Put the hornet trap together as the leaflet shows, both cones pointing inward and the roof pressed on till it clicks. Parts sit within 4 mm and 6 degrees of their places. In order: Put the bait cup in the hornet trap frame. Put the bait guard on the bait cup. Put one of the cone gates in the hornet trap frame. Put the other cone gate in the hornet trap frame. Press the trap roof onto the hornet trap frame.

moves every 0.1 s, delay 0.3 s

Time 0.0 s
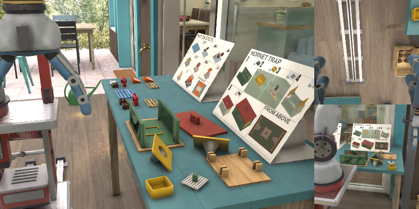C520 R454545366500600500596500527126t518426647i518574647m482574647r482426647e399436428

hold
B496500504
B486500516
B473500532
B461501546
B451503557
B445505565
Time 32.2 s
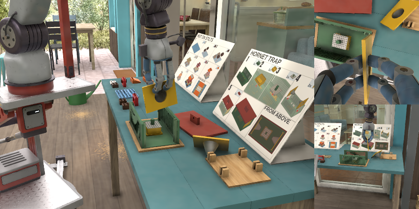C520 R503565467503599513545511411000t519493646i518507646m482507646r482493646e435445495

R500513501
hold
hold
R500502500498500500500
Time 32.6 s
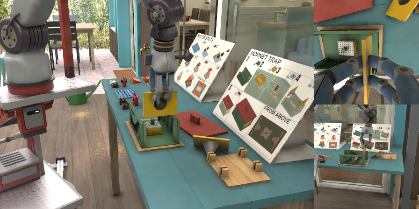C520 R504574472495598518526518405000t519493646i518507646m482507646r482493646e443451494

R499504500497500499500
R500505500
R500506500
R500508500
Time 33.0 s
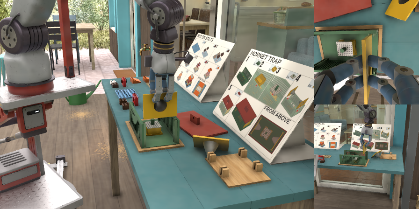C520 R504576472495599515526516405000t519493646i518507646m482507646r482493646e443451494

R500508500
R500506500
hold
hold
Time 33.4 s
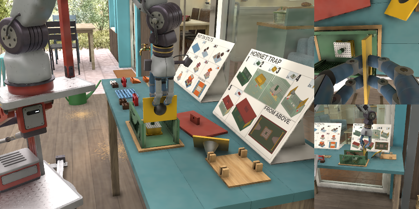C520 R504578472496599515526516405000t519493646i518507646m482507646r482493646e444452494

hold
R500509500
R500520500
R500528500
R500528499
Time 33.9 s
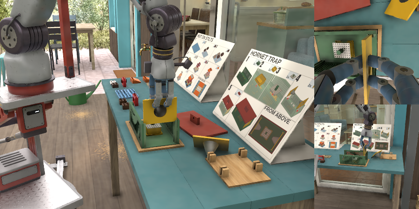C520 R504580472496599515526516405000t519493646i518507646m482507646r482493645e446454493

R500526499
R500522500
R500517500
R500512500t500529481i500459469m500460470r500540469
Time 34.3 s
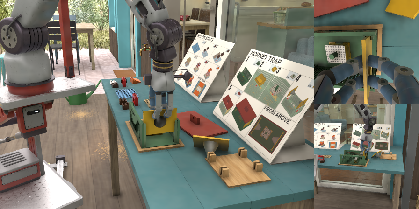C520 R504590472496599515526516405000t519493646i518507646m482507646r482493645e450458491

R500506500t500511495i500483492m500484492r500516492
Rt500499500i500499500m500499500r500500501
Ri500501500m500501500r500499500
R500501500t500500499
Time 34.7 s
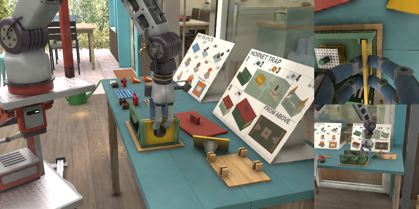C520 R504598471496599515526516405000t519493646i518507646m482507646r482493646e454462489

Rt500500499i500500499m500500499r500500499
Rt500498499i500502499m500502499r500498499
Rt500497499i500503499m500504499r500497499
Rt500497500i500503500
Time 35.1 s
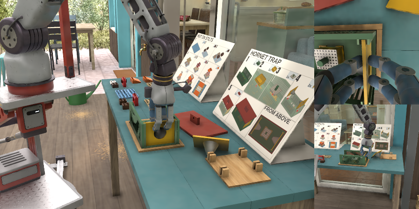C520 R504598471496599515526516405003t519490646i518509647m482509646r482490646e454463489

Rt500499501i500504501m500503501
Rt500499501r500498501
hold
hold
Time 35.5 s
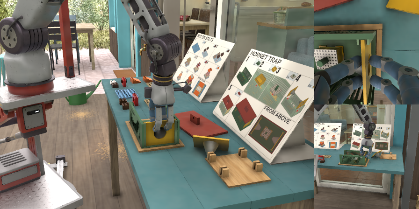C520 R504599472496599515526516405010t519487646i518513646m482513645r482487645e454463489

R500489500t500497501i500502500m500503501r500497501
R502477498t500497500m500503500
R511470490504505499500i500502500m500502500r500498500
R521470479510510498500t500499500
R531478468515515498500
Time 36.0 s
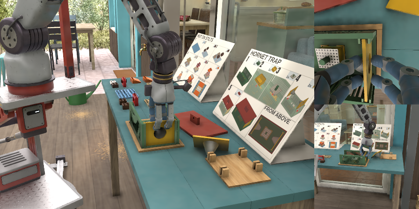C520 R504595471496599515526516405014t519485647i518515647m482515647r482485647e453462489

R539489462519518498500
R544500461521519499500
R545507463521519500500
R544517470521517501500
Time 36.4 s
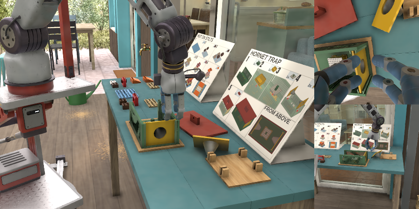C520 R515584462502595531510531405017t519483647i518516647m482516647r482484646e451463484

R540524480518515501500
R527525494512510500500
R514521505
R506512506502501500500
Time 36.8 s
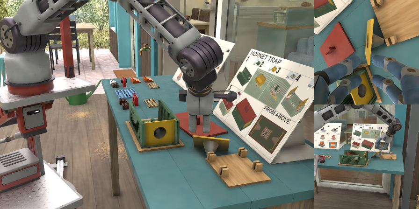C520 R534588448512581557486558420017t519483647i518517647m482516647r482484646e460488466

R502505503
hold
hold
R502506505499501499500
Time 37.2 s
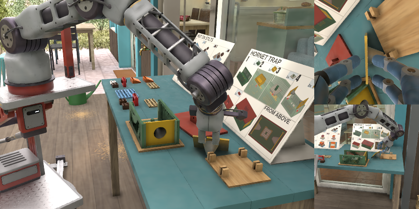C520 R540595449515577562481564426017t519483647i518517647m482516647r482484646e464503462

R503512510
R503514513
R503515512499500500500
R503513510
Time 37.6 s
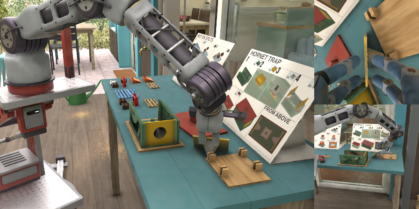C520 R541597451516577562480564425017t519483647i518517647m482516647r482484646e465503462

R502510508
R501506505
R501503503
hold
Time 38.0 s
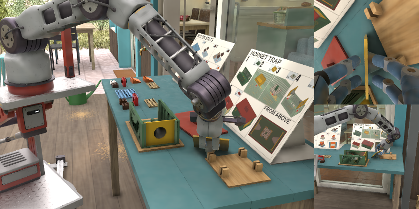C520 R542602455516578561480563425017t519483647i518517647m482516647r482484646e466504464

hold
Rt500502500i500498500m500498500r500501500
Rt500505500i500494500m500495500r500505500
Rt500505500
Rt500505500i500494500m500495500r500505500
Rt500505500i500494500m500495500r500505500
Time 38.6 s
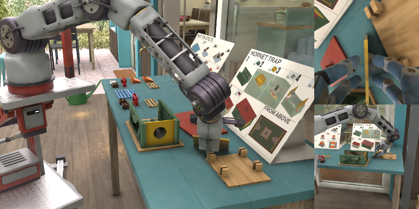C520 R542604457517578561480563425016t519484647i518516647m482516647r482484646e467504465

Rt500505500i500494500m500495500r500505500
Rt500501500i500499499m500495500r500505500
Rt500508496i500487494m500489495r500511495
Rt500524486i500466478m500468479r500532479
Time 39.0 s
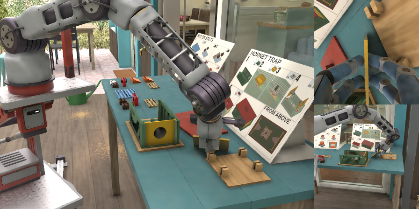C520 R542604457517578561480563425003t519491647i518509647m482510647r482490647e467504465

Rt500535474i500452459m500454459r500546460
Rt500538470i500450452m500451453r500548454
Rt500537472i500450453m500452455r500548456
hold
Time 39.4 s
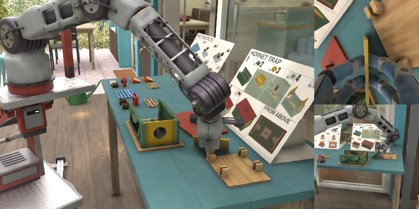C520 R542604457517578561480563425000t519493646i518507646m482507646r482493646e467504465

hold
R499488500
R497475503
R491463511
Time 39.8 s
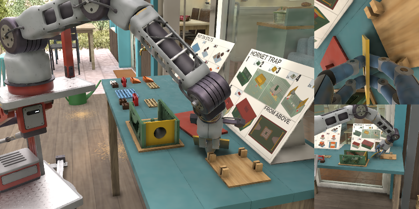C520 R542604457517578561480563425000t519494645i518507646m482507646r482493645e467504465

R484457521
R477455530498499500500
R472461536494497500500
R468465542488494499500
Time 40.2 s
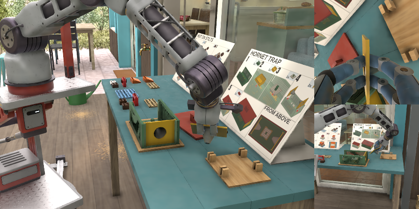C520 R539592460517578561480563425000t519494645i518507646m482507646r482493645e465495467

R466469544482490498500
R466473546479488498500
R465477547478487499500
R464480548478487500500
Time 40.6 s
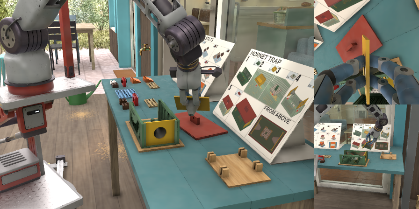C520 R527575476515585551486553416000t519494645i518507646m482507646r482493645e455468480

R463484549479487501500
R463490550479487502500
R463496550479487503500
R466508546482488503500
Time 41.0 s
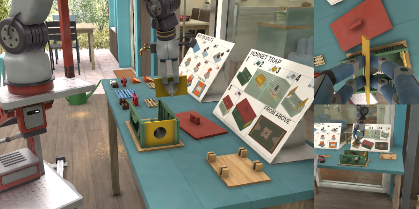C520 R511566495510597523505522403000t519494645i518507646m482507646r482493645e439446503

R471519539485490503500
R482524524491494503500
R492523511496497502500
R498515503
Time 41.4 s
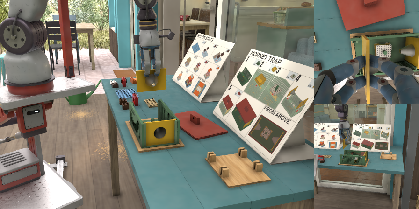C520 R495567515505600495523494403000t519494645i518507646m482507646r482493645e426437521

hold
hold
hold
hold
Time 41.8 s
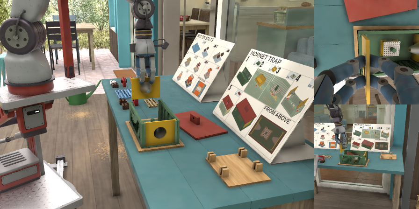C520 R491575520504599489527488405000t519494645i518507646m482507646r482493645e430439525

R500501498
R499502497
R499504498t500535473i500450452m500452454r500547457
R500506500499500500500
R500509500
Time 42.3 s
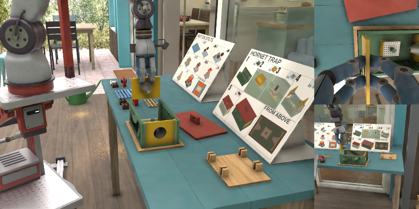C520 R491575519504599489527489404000t519494645i518507646m482507646r482493645e430439525

R500509500
R500505500
hold
hold
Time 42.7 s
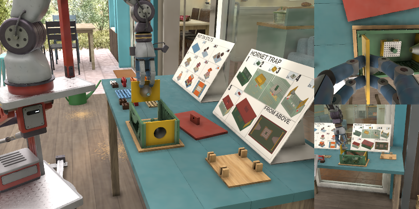C520 R491578519503599488527488405000t519494645i518507646m482507646r482493645e432440525

R500500500
R500502500
R500510500
R500519500
R500526500
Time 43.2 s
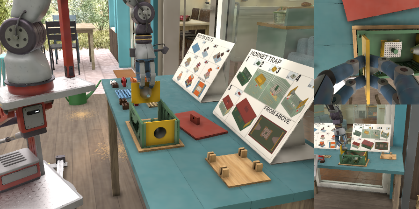C520 R491579519504599488527488405000t519494645i518507646m482507646r482493645e433440525

R500529500
R500527500
R500522500
R500516500
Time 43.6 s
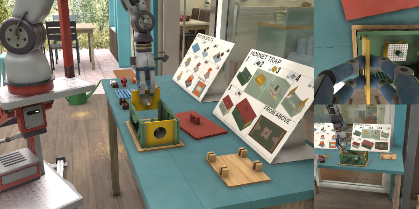C520 R491588519503599488527488405000t519494645i518507646m482507646r482493645e439444525

R500512500t500528482i500458467m500459468r500539471
R500507500t500510495i500483492m500484492r500515493
Rt500499500i500499500m500499500r500501500
Ri500501500m500501500r500500499
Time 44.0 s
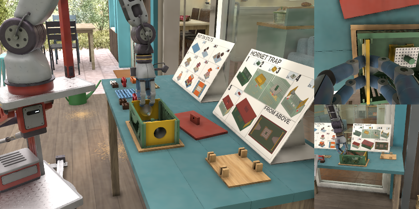C520 R491597519503599488527488405000t519494645i518507646m482507646r482493645e447449526

Rr500500499
Rt500500499i500500499m500500499
Rt500498499i500501499m500502499r500498500
Rt500496499i500503499m500503499r500497500
Rt500496500r500497500
Rt500499501i500503500m500502500
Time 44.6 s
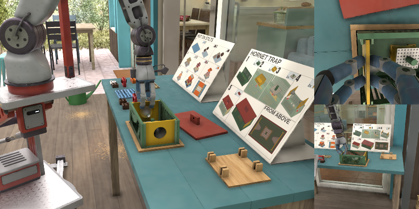C520 R491598519503599488527488405003t519491646i518510647m482510646r482491645e449450526

Rt500499501m500502501r500498501
Rt500499501
Rr500498501
Rt500499501
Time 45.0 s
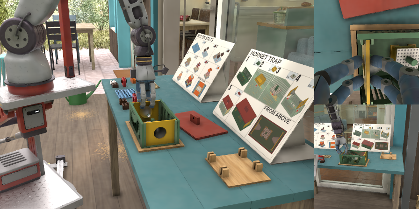C520 R491598519504599488527488405010t519488646i518513646m482513646r482488645e449450526

Rm500501500
R500498500t500497500i500502500m500503500r500498500
R500488500t500495500i500505500m500505500r500495500
R500476500500498500500
R501463499500490501500
R505455499501481503500
R513457499501473504500
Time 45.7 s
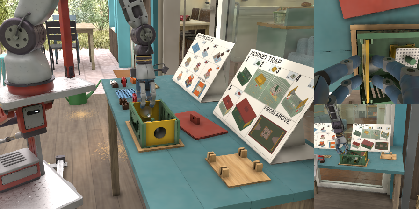C520 R491596519504599488527488405016t519483646i518516646m482516646r482484646e447449526

R523465498501468504500
R533475497501465504500
R540485496501465504500
R543496496502465503500
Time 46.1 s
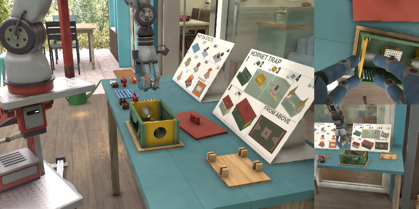C520 R495577519503599490557490418022t519481647i518519646m482519646r482481646e434440524

R543503496502465503500
R542511495501465502500
R540517496501465502500
R537522496502465501500
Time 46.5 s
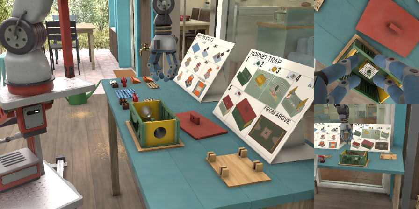C520 R510571518502600494588495452022t519481647i518519646m482519646r482481646e440444523

R534528497502466501500
R528534497502468501500
R521538498502472500500
R512534498501482499500
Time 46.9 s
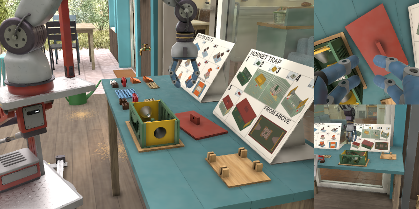C520 R528578516501600497600500503022t519481647i518519646m482519646r482481646e454455521

R506526499500492499500
R502514500500497500500
hold
hold
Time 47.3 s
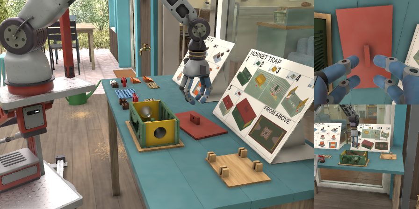C520 R537593515500600500591500541022t519481647i518519646m482519646r482481646e466468520

R499509500
R499519500
R499524499
R500523499
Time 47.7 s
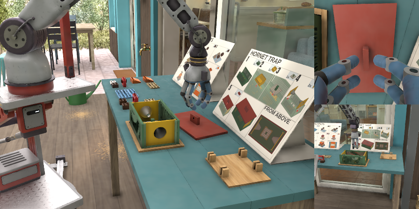C520 R538597515500600500590500544022t519481647i518519646m482519646r482481646e468470520

R500520500
R500515500
R500510500
R500505500
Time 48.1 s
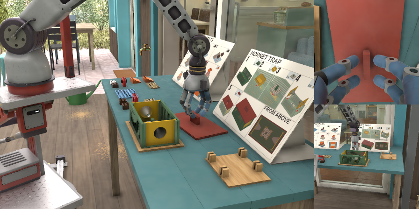C520 R537606515500600500590500544022t519481647i518519646m482519646r482481646e472475519

hold
R500500500
Rt500502500i500499500m500499500r500501500
Rt500505500i500496500m500495500r500504500
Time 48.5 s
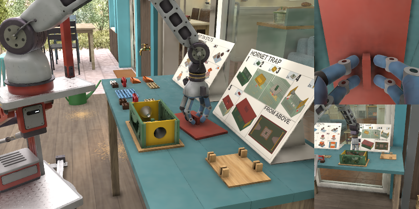C520 R537611515500600500590500544022t519481647i518519646m482519646r482481646e474478519

hold
Rt500505500i500496500m500495500r500504500
Rt500505500i500496500m500495500r500505500
Ri500496500m500496500
Rt500501500i500499500m500498500r500501500
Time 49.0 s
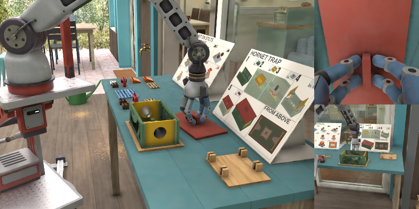C520 R537611515500600500590500544015t519485647i518516646m482515646r482484646e474478519

Rt500513494i500482492m500481491r500517492
Rt500524486i500469481m500467480r500531481
Rt500524486i500468481m500467480r500532481
Rt500521489i500471484m500471483r500528484
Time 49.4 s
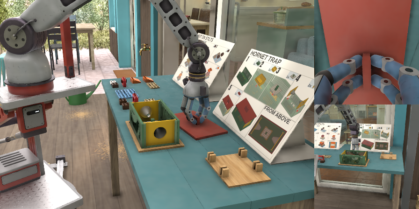C520 R537611515500600500590500544010t519488647i518513647m482513647r482487647e474478519

hold
hold
R500489500
R499477501500501500500
R496464503500503499500
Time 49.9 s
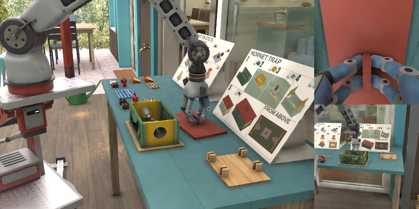C520 R537611515500600500590500544006t519490646i518512646m482511646r482489645e474478519

R491456506500505500500
R482452510500506500500
R472457512500507501500
R461468509500507501500
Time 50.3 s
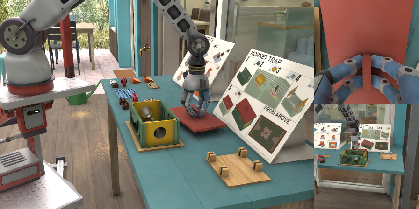C520 R537602516501600500591500542006t519490646i518512646m482511646r482489645e470472520

R453481503500506500500
R452494494500504500500t500520489i500472484r500527485
R456503487
R467507485
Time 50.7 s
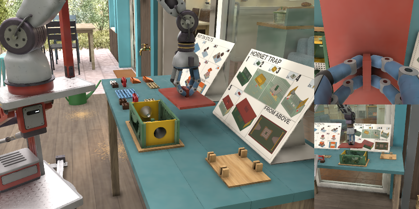C520 R525584520500600500595500532006t519490646i518512646m482511646r482489645e456456522

R478506488
R489504493
hold
hold
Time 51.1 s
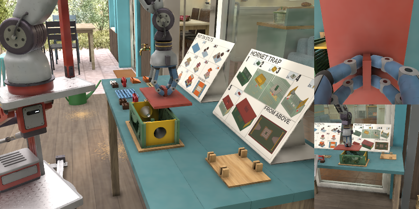C520 R506584515501600500596499529006t519490646i518512646m482511646r482489645e446448520

hold
R497501488
R492502476501501500500
R489502468
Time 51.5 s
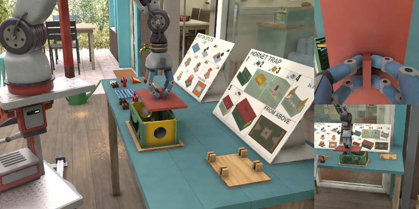C520 R504585513500600500596500529006t519490646i518512646m482511646r482489645e445448519

R489502467
R491503472
R493504481
R496505489
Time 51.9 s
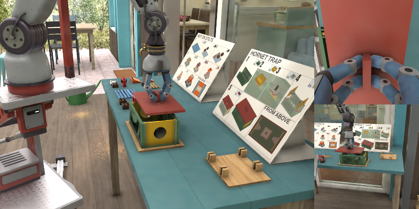C520 R501585505501600501596499528006t519490646i518512646m482511646r482489645e444447514

R498506494
R500507498
R500507500
hold
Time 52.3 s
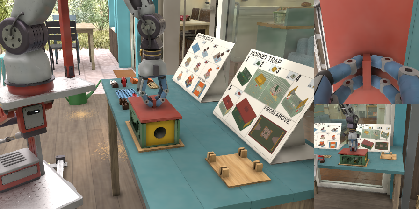C520 R498587496500600501596499528006t519490646i518512646m482511646r482489645e444448509

R500502500
R500502500t499521488i500471483r500528484
hold
Ri500470483m500470482
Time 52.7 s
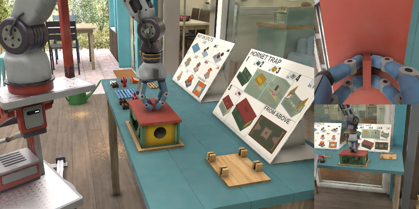C520 R498590495500600501596499528006t518490646i518512645m482511646r482489645e445449508

R500505500
R500507500
R500510500t500522487i500469481m500469481r500530483
R500512500t500524487i500467480m500467480r500532482
R500512500t500525485i500465478m500465477r500535478
Rt500527484i500463476m500463475r500537476
R500507500t500528483i500463475m500462474r500537475
R500503500i500462475r500538475
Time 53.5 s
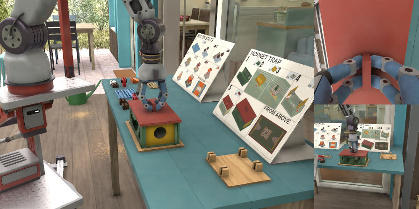C520 R498590495501600501596499528005t519490645i518511645m482510645r482489645e446449508

R500500500i500462474m500462473r500538474
R500497500
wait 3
R501499500
R501501500t500522488i500470483m500470482r500530483
Rt500508497i500489496m500489496r500511496
Rt500499500i500500501m500500501r500500501
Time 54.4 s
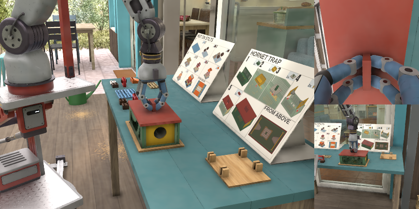C520 R498590495500600501596499528005t519490645i518511645m482510645r482489645e446449508

Ri500501500m500501500r500500499
Rt500500499r500500499
Rt500500499i500500499m500500499
R500499500i500500499m500500499
R500490500t500496500i500504500m500505500r500497500
